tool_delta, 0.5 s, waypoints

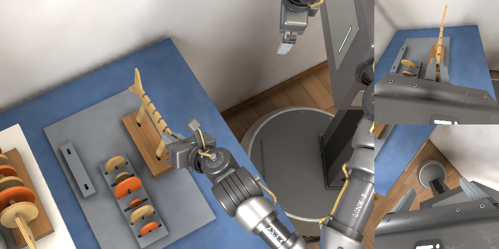R 218 889 676, -1 97 23, 9 -23 97, 110. L -35 1131 518, -57 54 62, 82 34 46, 6. Base. Camera 1277, 1 90 44, 100 -1 0

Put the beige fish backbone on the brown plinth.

R500500500 L492505506500500500494 B500500500
